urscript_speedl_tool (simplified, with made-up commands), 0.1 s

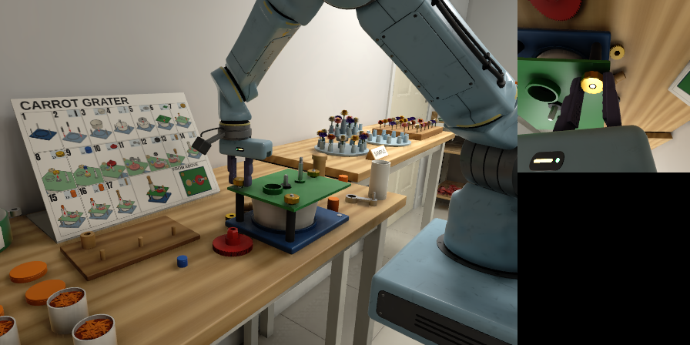R -46 219 713, 1 100 0, -89 0 46, 25. Camera 328, 0 28 96, 100 -2 0

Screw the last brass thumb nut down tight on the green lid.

speedl(in_tool([-0.028, -0.003, -0.004, 0.05, 0.02, 2.13]), a=5)
rq_move(198)
